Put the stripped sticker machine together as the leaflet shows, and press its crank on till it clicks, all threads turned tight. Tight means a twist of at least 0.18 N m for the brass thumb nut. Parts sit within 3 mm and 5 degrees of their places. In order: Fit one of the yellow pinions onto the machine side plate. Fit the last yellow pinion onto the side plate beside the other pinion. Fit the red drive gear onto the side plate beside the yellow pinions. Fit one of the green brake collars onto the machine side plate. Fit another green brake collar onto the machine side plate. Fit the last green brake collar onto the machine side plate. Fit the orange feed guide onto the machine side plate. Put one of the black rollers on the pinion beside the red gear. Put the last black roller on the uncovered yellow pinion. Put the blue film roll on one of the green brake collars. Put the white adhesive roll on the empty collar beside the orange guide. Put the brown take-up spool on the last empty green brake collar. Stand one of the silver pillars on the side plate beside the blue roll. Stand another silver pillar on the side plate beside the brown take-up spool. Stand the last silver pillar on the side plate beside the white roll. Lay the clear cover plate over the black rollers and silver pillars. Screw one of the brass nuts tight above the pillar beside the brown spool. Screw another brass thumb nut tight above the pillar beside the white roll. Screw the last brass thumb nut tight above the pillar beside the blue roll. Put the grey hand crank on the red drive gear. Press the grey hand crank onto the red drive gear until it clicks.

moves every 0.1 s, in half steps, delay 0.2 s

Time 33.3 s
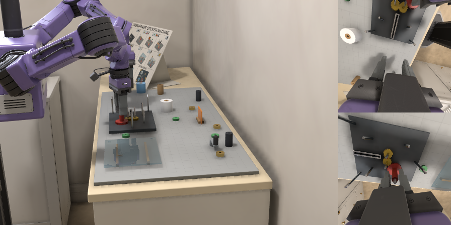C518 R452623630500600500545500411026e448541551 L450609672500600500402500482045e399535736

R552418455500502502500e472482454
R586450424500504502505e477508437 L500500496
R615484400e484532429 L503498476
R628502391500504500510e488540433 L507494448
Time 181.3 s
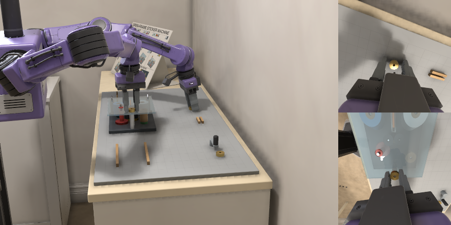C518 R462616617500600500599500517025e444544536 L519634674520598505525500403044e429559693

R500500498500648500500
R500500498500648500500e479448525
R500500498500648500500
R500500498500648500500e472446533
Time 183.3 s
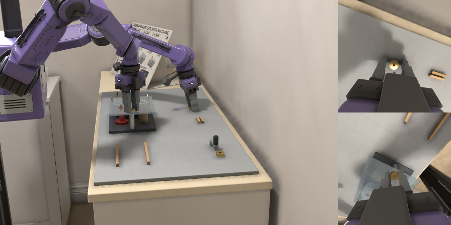C518 R463616616500600500430500429025e431517552 L519634675520598505525500403044e429559693

R500500498500532500500e493490510
R500500498500558500500
R498500500500556500500
hold
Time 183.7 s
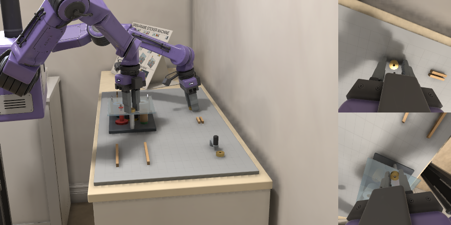C518 R463616616500600500423500436025e430517553 L519634674520598505525500403044e429559693

hold
hold
R500500500500502500510
hold
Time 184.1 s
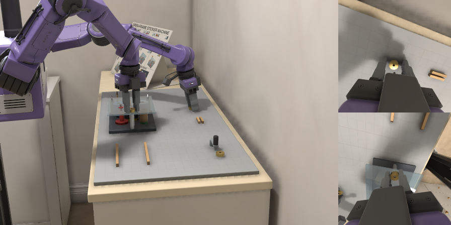C518 R463616616500600500412500452024e428514556 L519634674520598506525500403044e429559693

hold
hold
R500500500500492500500
R498498500500452500500e517520475
R498498500500406500500
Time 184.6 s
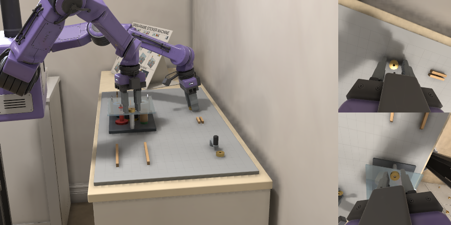C518 R463616616500600500412500452034e428514556 L519634674520598506525500403044e429559693

R500500500500370500500e539552446
R502502498500358500500
R502500500500356500500e537560452
R500500500500356500500
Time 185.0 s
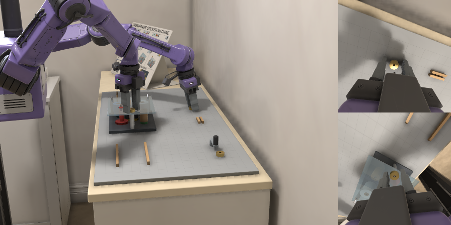C518 R462616616500600500432500427034e432519550 L519634675520598505525500403044e429559693

R500500502500356500500e532558462
R500500500500356500500
R500500500500356500500e526556471
R500500500500358500500
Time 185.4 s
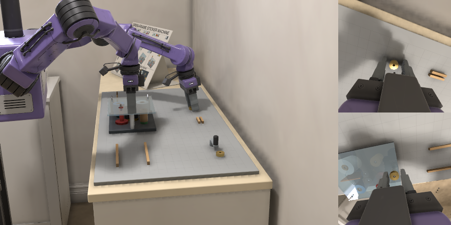C518 R463616616500600500522500402034e438529543 L519634674520598505525500403044e429559693

R500500500498356500500e521554479
R500500500498364500480
R500500500500404500500
R500500500500450500500
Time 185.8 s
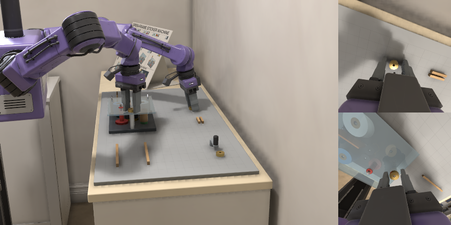C518 R463616616500600500588500452034e442538538 L519634674520598506525500403044e429559693

hold
R500500500500506500500 L500500500
R500500500500548500500e496486504
R500500500500596500500
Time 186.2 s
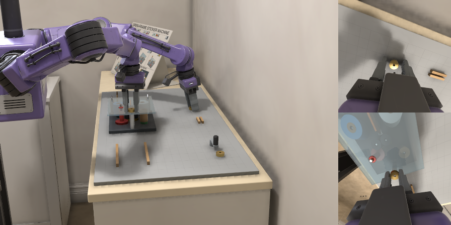C518 R462616616500600500600500493024e443542537 L518634674520598505525500403044e429559693

R500500500500634500500e485458517
R502500500500648500500
R502500500500650500500e479450525
R502500498500650500500
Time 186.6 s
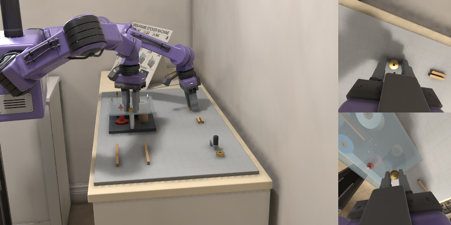C518 R462616616500600500588500453025e442538538 L518634674520598506525500403044e429559693

R502500498500650500500e474446531
R500500498500642500500
R502498498498600498500
R500498498498552498500
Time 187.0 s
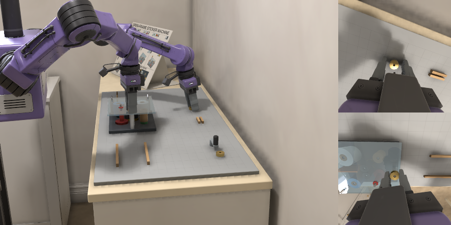C518 R462616616500600500520500402026e438529543 L518634675520598505525500403044e429559693

hold
R500498498500506500500
hold
R500498498500502500512 L498498500500500500472
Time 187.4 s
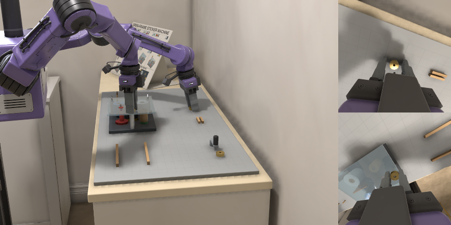C518 R463616616500600500477500403025e435523547 L519634675520598505525500403044e429559693

R500498498500502500500
L500500498
hold
hold
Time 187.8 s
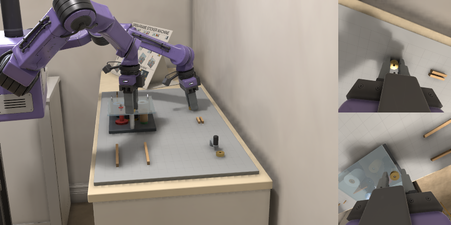C518 R463616616500600500476500403037e435523547 L518634675520598505525500403025e429558693

hold
R502472498e493498490 L498476500
R508444492500498500500e483494479 L496450500
R529424478500482498500e482500463 L486418497e487448519
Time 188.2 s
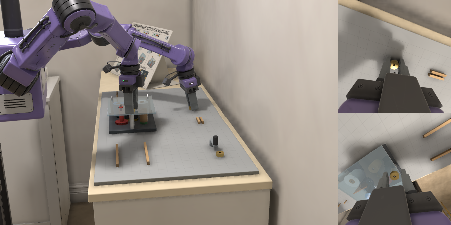C518 R463616616500600500476500403037e435523547 L519634674520598505525500403025e429559693

R552432459500460498500e488516455 L468406490500496500500
R584462434500436496500e505542442 L439408481500480500500
R607496416498420496504e519564439 L409420473500462502500
R623520402498410494500e525578439 L380442468500448502500
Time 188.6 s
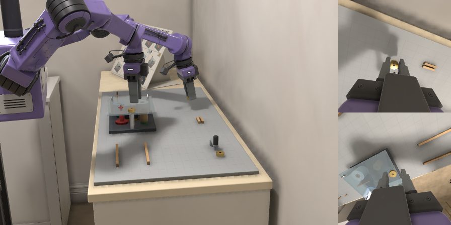C518 R468605612501600500489500401037e432523541 L515621674521598506526500404025e427551696

R628530399500406494507e525582449 L360462463500444502500
R630532399502406494500e522580459 L352476462500444502500
R629530401502406494500e524574471 L356482464500448502500
R629530401502406494500e527570485 L383492472500458504500
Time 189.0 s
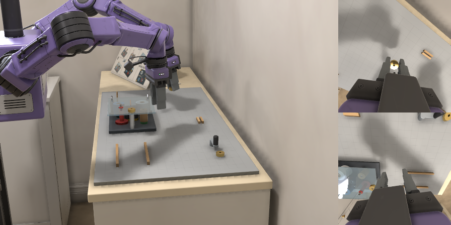C518 R489607596503600502541501409044e436535531 L496611668519598511552500415025e417531698

R629532401502406494500 L415504479500468504500
R629532401504406494500 L452508489
R627534405504406494503
R615546414504414496500
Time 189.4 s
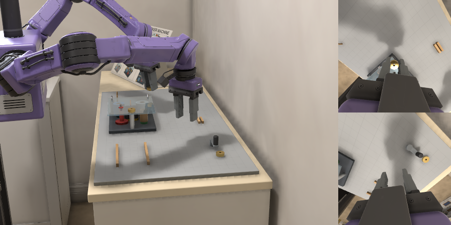C518 R511612579503600506583501444044e440548528 L477610663515598515571500430025e406518694

R594562429504426496500
R563574453502452496500 L500500500
R535574474
R515552491
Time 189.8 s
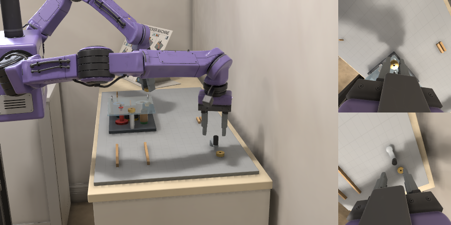C518 R530621565500599510599501490047e448558536 L475610662514598515572501431025e405517694

R506526500498498498500
hold
hold
hold
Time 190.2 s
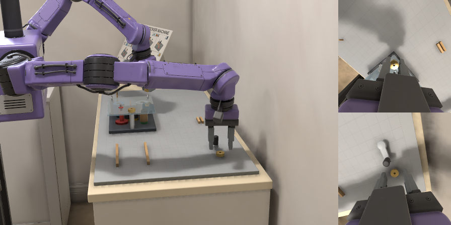C518 R533629563500599510600500496047e451563540 L475610662514598515572501431025e405517693

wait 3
R500498500
hold
hold
L500508502
L500514502
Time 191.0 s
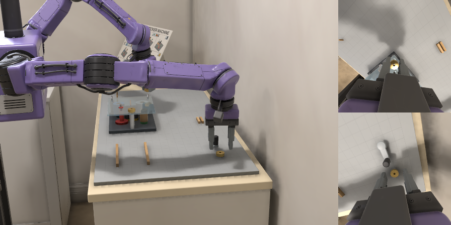C518 R533629563500600510600500497047e451563540 L475610662514598515572501431025e405517693

L500520502
L500520500
hold
L498508500
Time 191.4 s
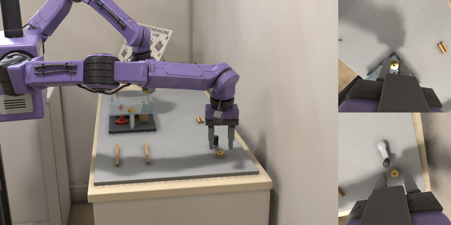C518 R533629563500600510600500497047e451563540 L475613662514598515572501431025e406517693

hold
hold
hold
L500502500
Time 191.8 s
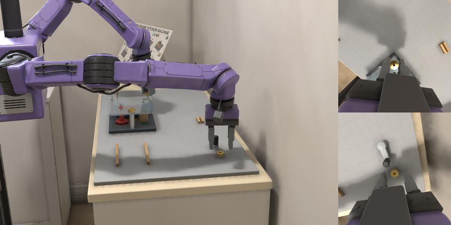C518 R533629563500600510600500497047e451563540 L475614662514598515572501431025e407518693

L500504500
L500506500
L500506500
L500504500
L500504500500506500500
L502504498500544500500
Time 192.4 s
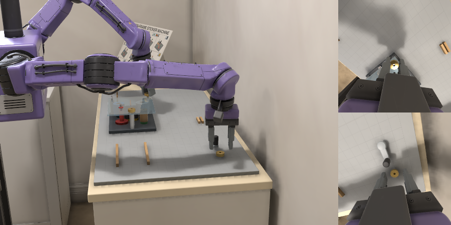C518 R533629563500600510600500497047e451563540 L475615662514598515572501431024e407518693

L502504496498590500500e504514568
L502504494498624500500
L500504492498638500500e510544613
L500504492500640500500e512558613
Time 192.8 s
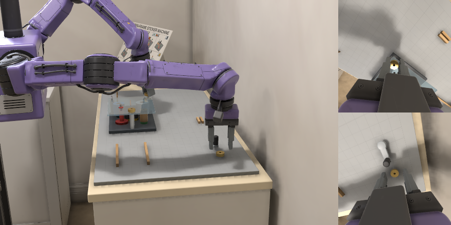C518 R533629563500599510600500497047e451563540 L476615662518598511548501412024e407518697

L498504492500640500500e514572607
L496504494500640500500e515578593
L494504494500640500500
L494504496500640500500e519582561
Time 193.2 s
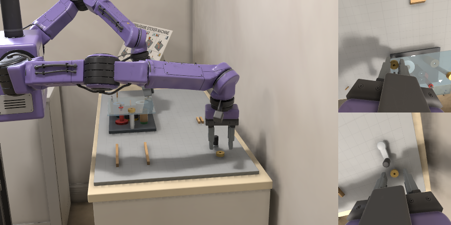C518 R533629563500600510600500497047e451563540 L476615661520598494469500405024e408527715

L492502498500640500500
L492502500500640500500
L492502502500640500500e525568511
L492502502500640498500e528564499
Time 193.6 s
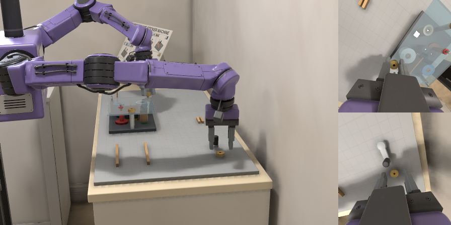C518 R533629563500600510600500497047e451563540 L475615659509598481409500458024e411540726

L492502504498640498500e528558492
L494502506498640498500e531550480
L494502508498642500500
L496502508500642498500
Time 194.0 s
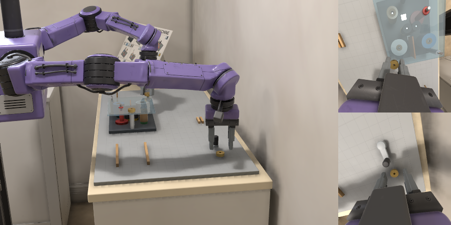C518 R533629563500600510600500497047e451564540 L473615659492598481408500538024e416550727

L495502510498640498500e526530467
L497502510498640498500e524532469
L499502510498640500500e519534473
L501502510500640500500e517534475
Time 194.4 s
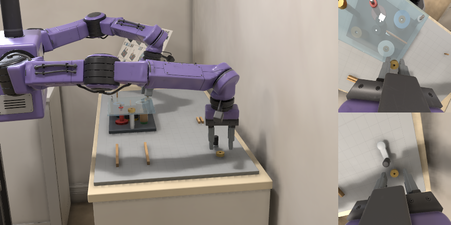C518 R533629563500600510600500497047e451563540 L473615660480598493466500594024e421556722

Re498508496 L503502510500640500500e511534483
L504502508498640500500e509538490
L506502508498634500500e504538498
L504502506500594500500e504530498
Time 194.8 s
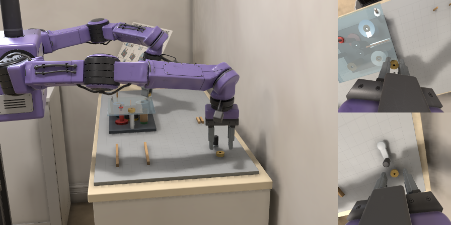C518 R533629563500600510600500497047e451563540 L473615662481598509546500589024e424561717

L502502504500550500500
hold
hold
hold
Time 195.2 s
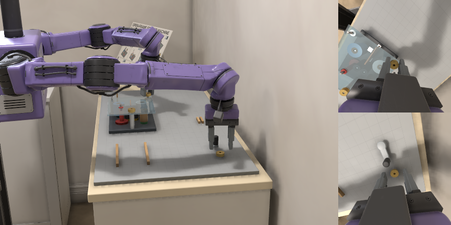C518 R533629563500600510600500497047e451564540 L473615662488598517584500555024e425566716

L500502502500500500510
hold
hold
hold
L500500498496474498500
